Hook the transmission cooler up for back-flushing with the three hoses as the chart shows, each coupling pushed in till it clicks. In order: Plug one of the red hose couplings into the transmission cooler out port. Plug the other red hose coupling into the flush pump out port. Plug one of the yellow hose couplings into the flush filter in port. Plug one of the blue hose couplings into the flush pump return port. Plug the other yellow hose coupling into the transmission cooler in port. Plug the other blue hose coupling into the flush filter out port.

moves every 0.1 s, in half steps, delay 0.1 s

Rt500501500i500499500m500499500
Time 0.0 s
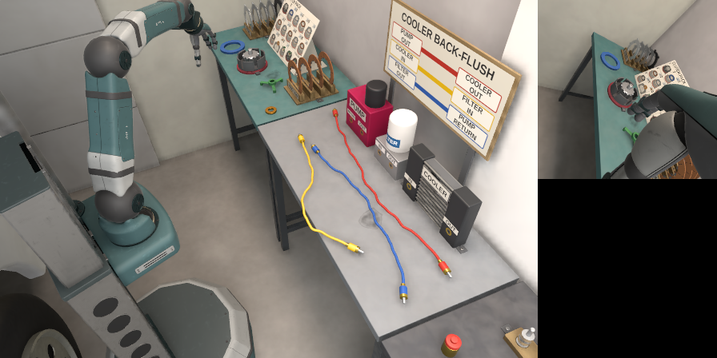C545 R430664574500600500529500596096t515488623i521606624m504606625e400603461

R497510493500496498500t500512501i500488501m500488500
R491528482501490492500t500511501i500487501
R483550469504484486500t500514501i500487501m500488500
R476566458505478483500t500512500i500488500m500488500
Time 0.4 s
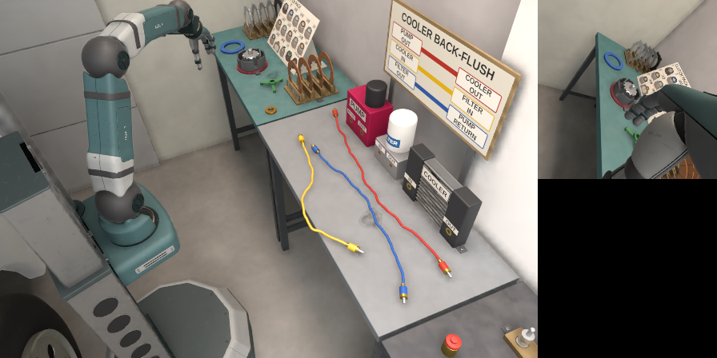C545 R428670571505600502523497597079t515500624i521593626m504595625e399601458

R477566456503478482500t500513500i500489500m500488500
R479554464502482486500t500512500i500490500m500488500
R487534478502488490500t500512500i500489500m500488500
Rt500504500i500497500m500499500
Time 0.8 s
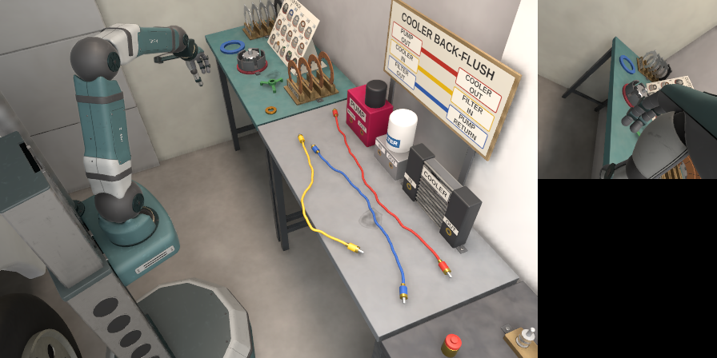C545 R425680564514599505510494599054t515512624i521581626m504582625e397599453

Rt501518497i500488498m500494499
Rt500502500i500497500m500496500
Rt500503500i500496500m500497500
Rt499495501i500502501m500498500
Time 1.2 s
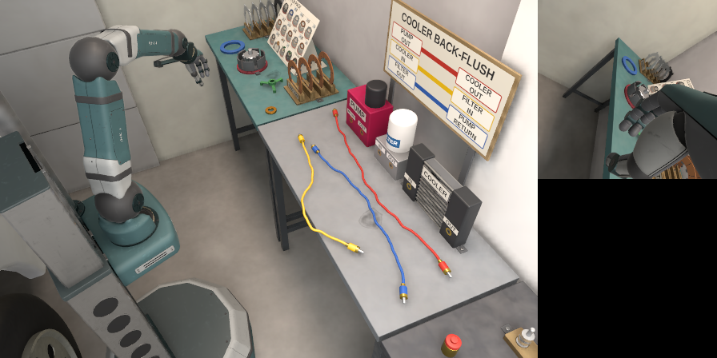C545 R424681564515599505509493599035t515523624i521572625m504575625e396599453

B500500498
Rt500498500 B502500493
B504500484
B506500476
B507500468
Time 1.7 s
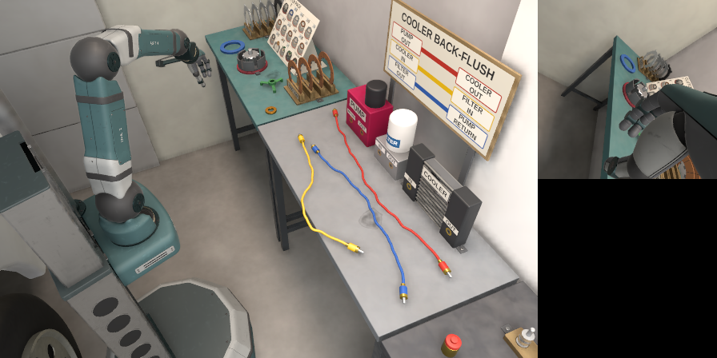C545 R428681563515599505511494599040t515520624i521573626m504575625e398599453

B508500461
B510500453
R502500498 B512499446
B514499440
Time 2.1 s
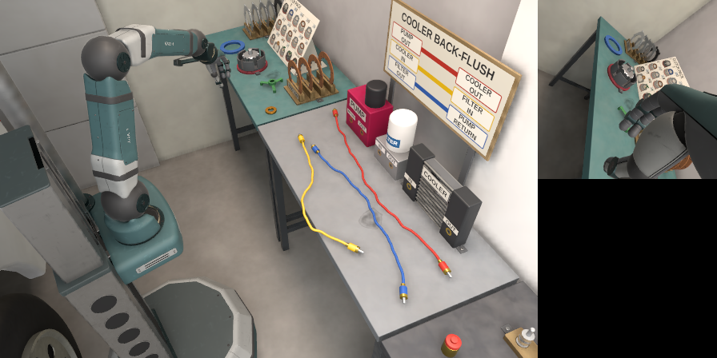C545 R449681558515599503523494597040t515519624i521573626m504575625e407599452

B515499435
R500500500 B516499430
R502500500 B517499425
B518499420
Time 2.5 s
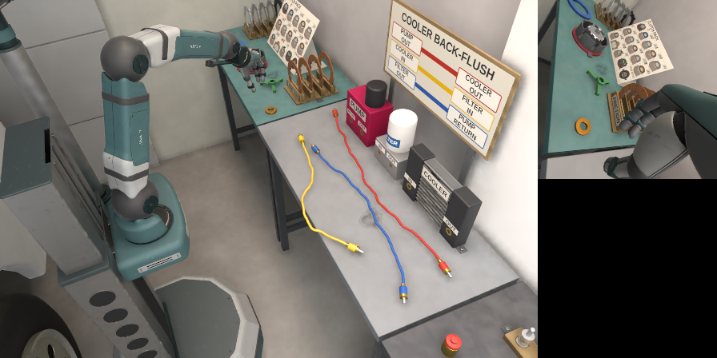C545 R476681547516599500539494592040t515519624i521573626m504575625e416599450

B519498418
B519498415
B520498413
B520498413
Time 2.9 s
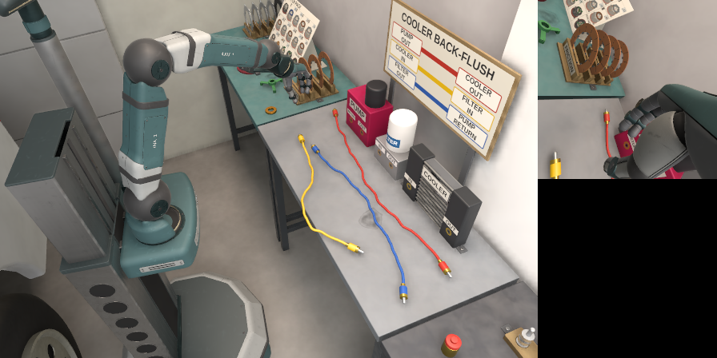C545 R511681524515599496559494580040t515519624i521573626m504575625e429599444

B520498411
B520498412
B520498413
B519498415
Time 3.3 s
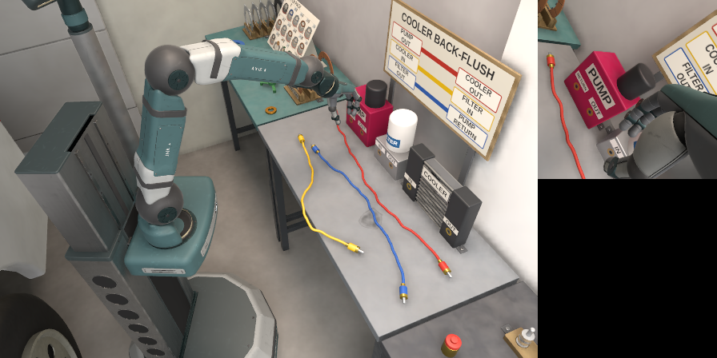C545 R545681487514599492579494560040t515519624i521573626m504575625e445599431

B518498418
B518498421
B518498424
B516498429
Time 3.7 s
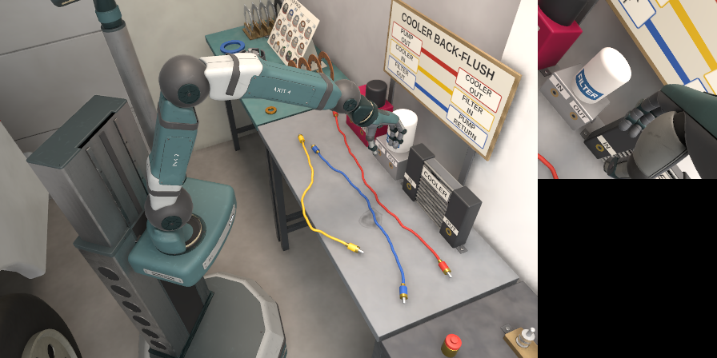C545 R562681454512599490590494543040t515519624i521573626m504575625e452599422

B515499435
B513499441
B512499445
B511499451
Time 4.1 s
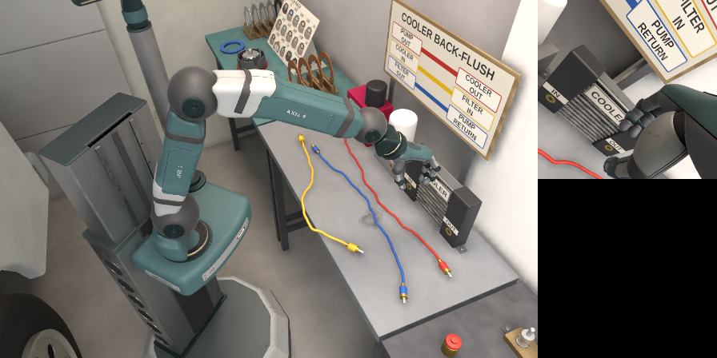C545 R572681418509599487597494523040t515519624i521573626m504575625e458599409

B509499459
R499500502 B507499467
B505499474
B504499482
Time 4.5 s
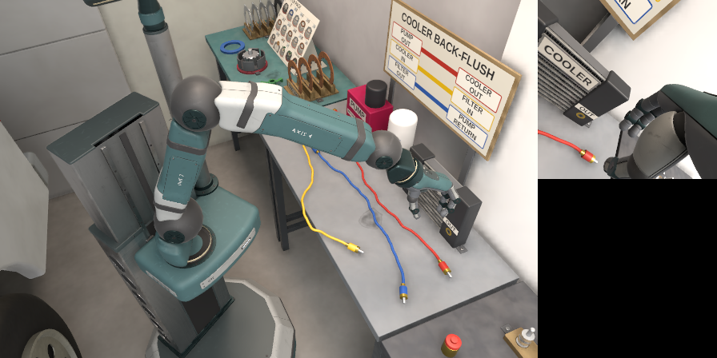C545 R574681400508599487599494513040t515519624i521573626m504575625e459599404

R500500500 B502499490
hold
hold
R500500500
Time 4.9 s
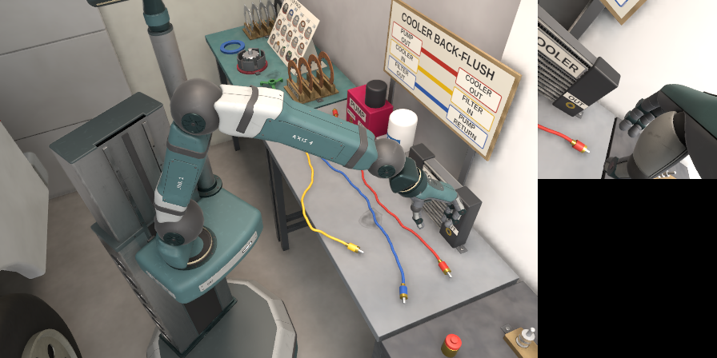C545 R574681395508599486599494510040t515519624i521573626m504575625e460599402

hold
hold
hold
B500500500 E506501
E525503
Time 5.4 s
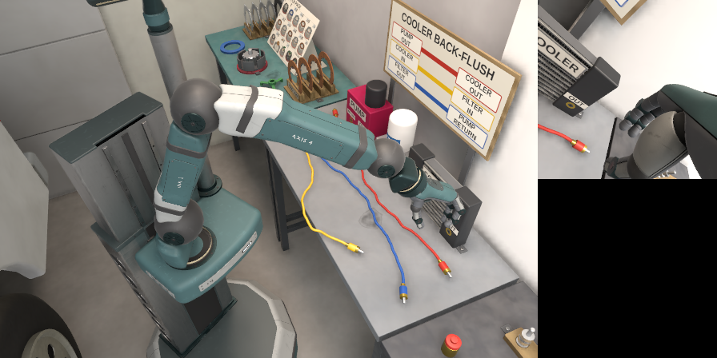C545 R574681395508599486599494509040t515519624i521573626m504575625e460599402

E553507
E586512
E616516
E641520
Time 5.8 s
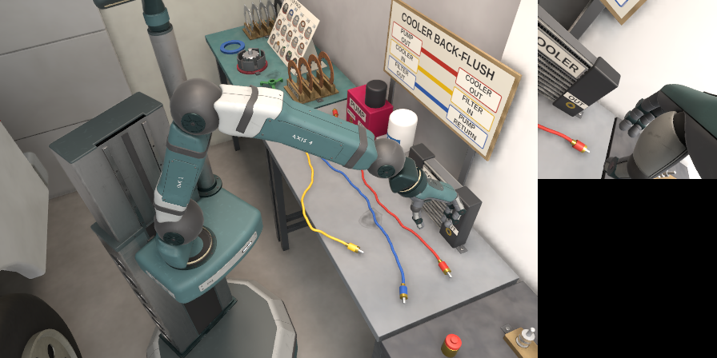C545 R574681395508599486599494509040t515519624i521573626m504575625e460599402

E658522
E666523
E665523
E654521
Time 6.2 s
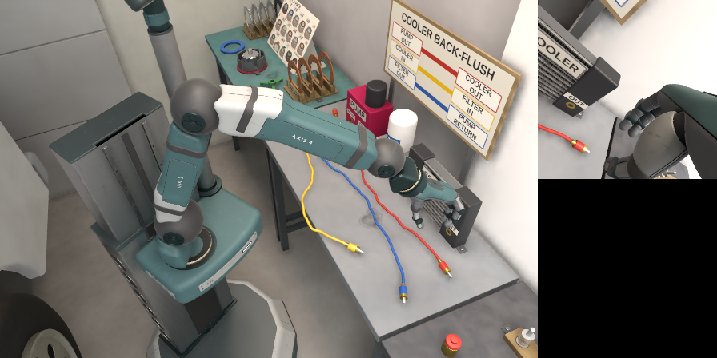C545 R574681395508599486599494510040t515519624i521573626m504575625e460599402

E635519
E607515
E574510
hold
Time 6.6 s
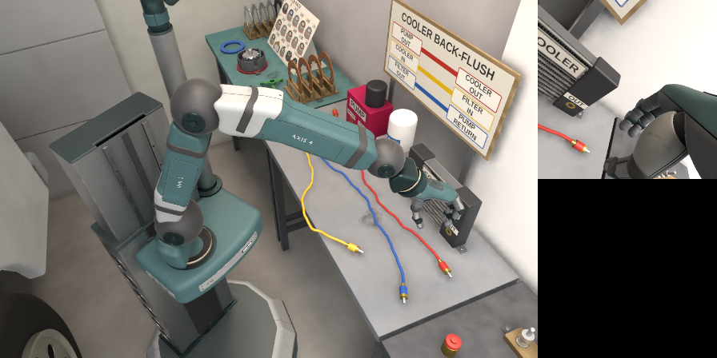C545 R574681395508599486599494510040t515519624i521573626m504575625e460599402

hold
hold
hold
hold
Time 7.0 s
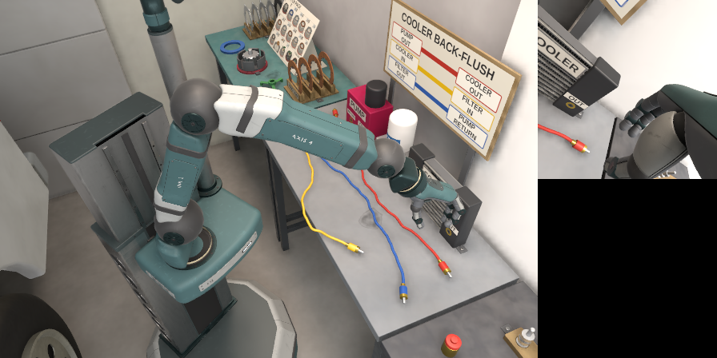C545 R574681395508599486599494510040t515519624i521573626m504575625e460599402

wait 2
R506518502496494499500
R512538502491488495500
R522562502483482493500
R528576504480476492500
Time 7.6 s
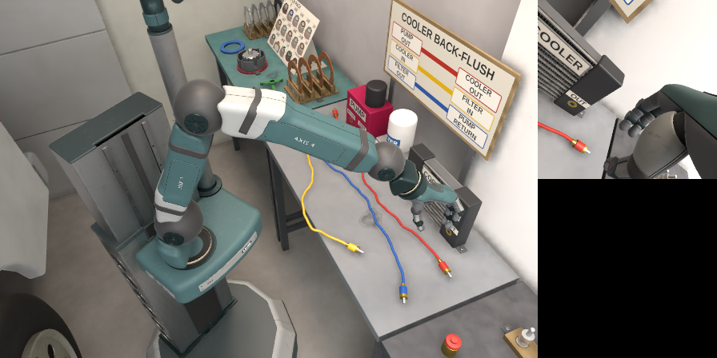C545 R576686395510598482599492515040t515519624i521573626m504575625e464600402

R529584507478474491500
R527582506478476489500
R522568504482480490500
R516550503487486494500
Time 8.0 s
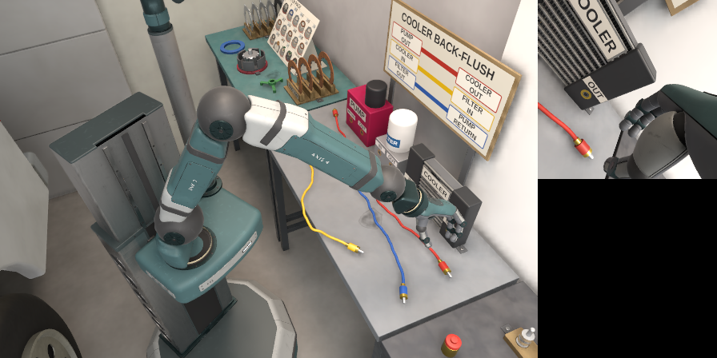C545 R582703395520593470594490533040t515519624i521573626m504575625e474606402

R508526502
R502508501498498499500
hold
hold
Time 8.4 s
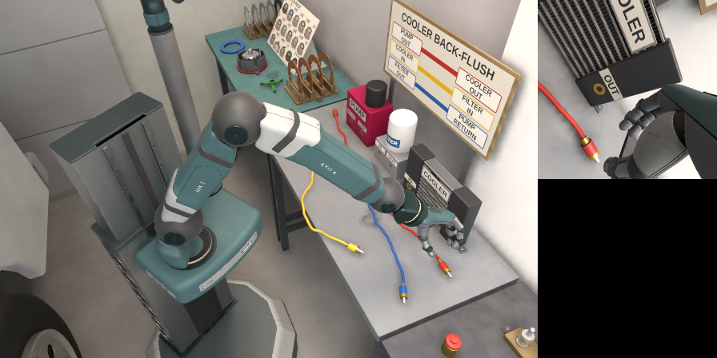C545 R584707395523591467592490538040t515519624i521573626m504575625e476607402

R508530500t500505500i500494500m500495500
R517562499
R519578499i500494499
R513566498t500504500i500493499m500495500
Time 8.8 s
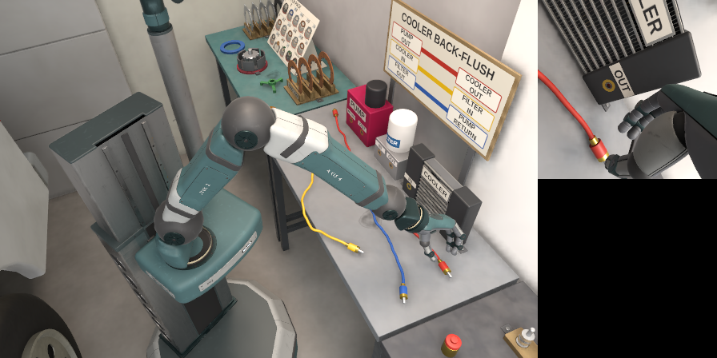C545 R587717395523592467592490538030t515524624i521568626m504570625e483612402

R504546499t500503500i500494500
R500530500t500504500i500496500m500495500
R499514502t500504500i500496500m500495500
Rt500504500i500495500m500495500
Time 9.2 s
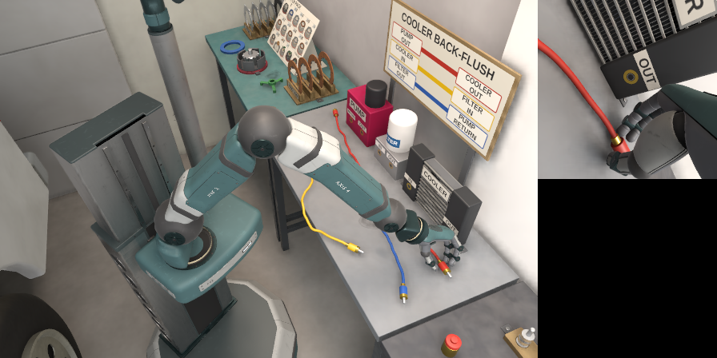C545 R587724395523592467592490538021t515527624i521562625m504565625e487615401

Rt500504500m500495500
Rt500504500i500495500m500495500
Rt501500500i500499500m500495500
Rm500495500
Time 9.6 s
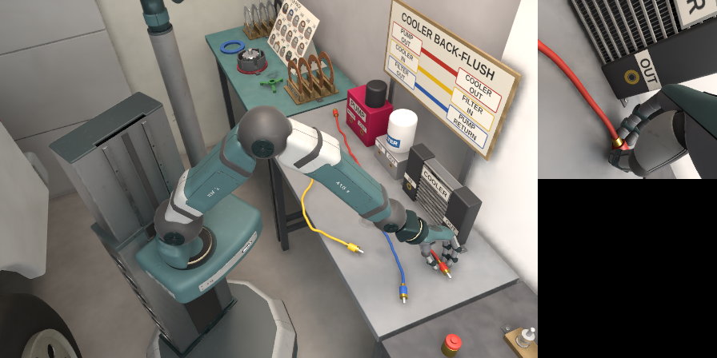C545 R587724395523592467592490538014t514530625i521558626m504559625e487615401

Rt501503499i500498499m500500499
Rt501508498i500495498m500500499
Rt501511498i500494498m500500499
Rm500498500
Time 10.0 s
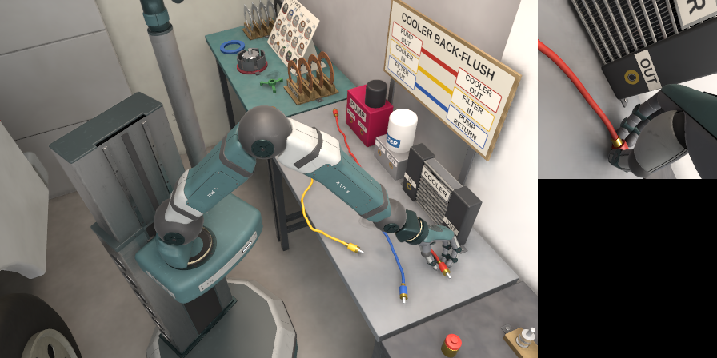C545 R587724395523592467592490538013t515530624i521557625m504559625e487616401

R500496500m500497499
R500480500i499494498
R499460502498496501500
R496450505490488505500
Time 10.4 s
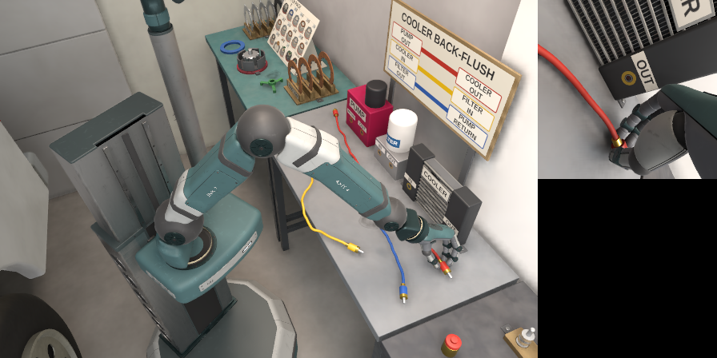C545 R587722395523591467592490538008t515534624i521556625m504557625e486615401

R493454508483480509500t501505498i500496499m500498500
R492466512480476513500t500505499i500496500m500498500
R492474512478474512500t499499502i500501502m500497501
R492480512478472512500i500500502m500497501
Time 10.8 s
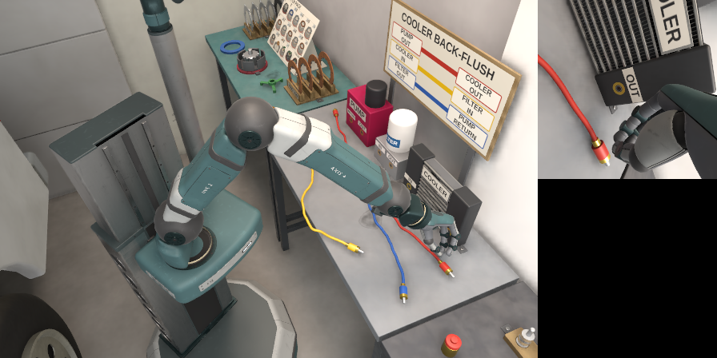C545 R586713397523588458585504553000t515540623i521551625m504554624e481610403

R492484512477470514500t500501502i500499501m500497501
R492488514479470515500t500504500m500497500
R493494508485480508500t500502500m500499500
Rt501506498i500495498m500498499
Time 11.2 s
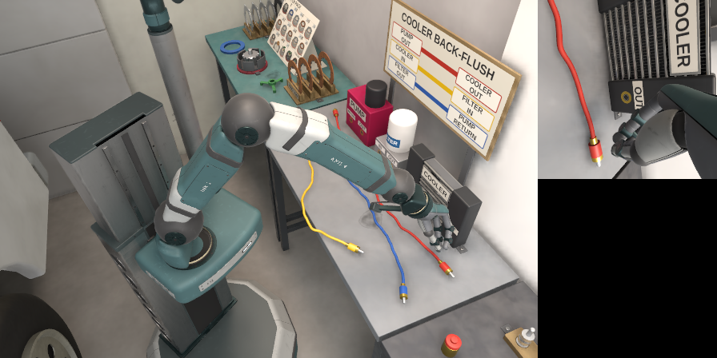C545 R584710399524583450572519566000t515540625i521552626m504551625e480610404

R498500499499498502500t501510496i499492497m500497498
Rt501512495i499491496m500496498
R499500502500500500500t501504499i499497499m500499500
R501498498501502496500t501501500i500499500m500502501
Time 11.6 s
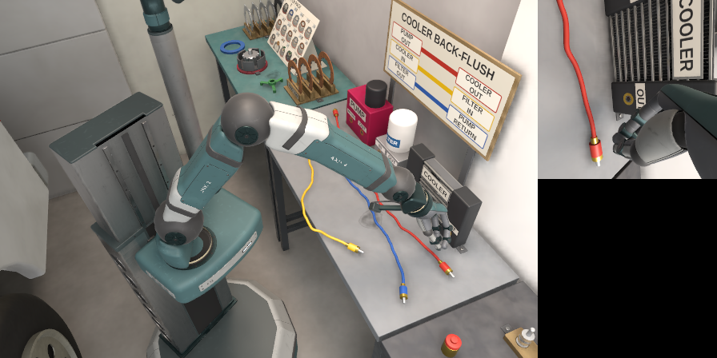C545 R584710399524583450572520567000t514542624i521550625m504549624e480610404

R501496496504508493500t500490501i501511501m500512502
R500496492510514486500t500479501i501521501m500520502
R501494490514518481500t500476500i500524499m500521500
R500490487517520478500m500516499
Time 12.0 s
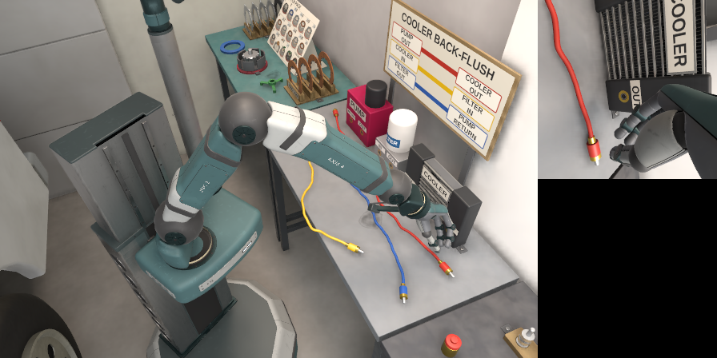C545 R584710399527584452577511563019t515530625i522564627m504563626e479609404

R502490486518522476500i499509499m500510499
R502494488516518480500
R501496490513514485500
R500496494509508490500
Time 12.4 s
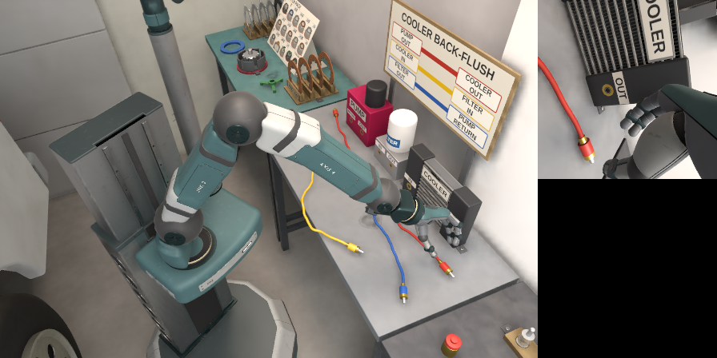C545 R585708396533585458586491551045t515517624i521577625m504577625e477607403

R499496496504504495500
hold
R500500500
hold
R502518499t501506500i500495500m500495500
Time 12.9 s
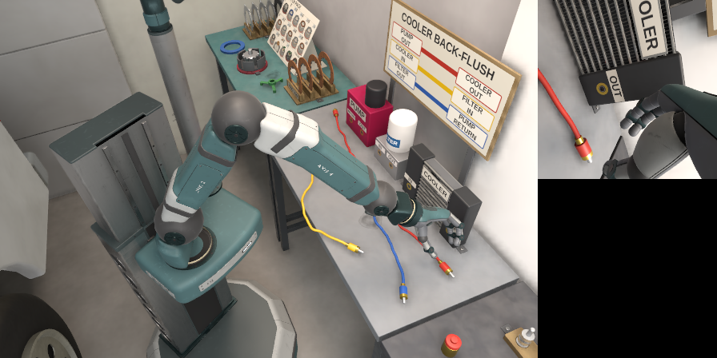C545 R585707396535585459586488549046t515516624i521577625m504577625e476607402

R509548497
R514568496i500495500m500495500
R511570497t500504500i500495500m500495500
R505556497t500504500i500495500m500495500
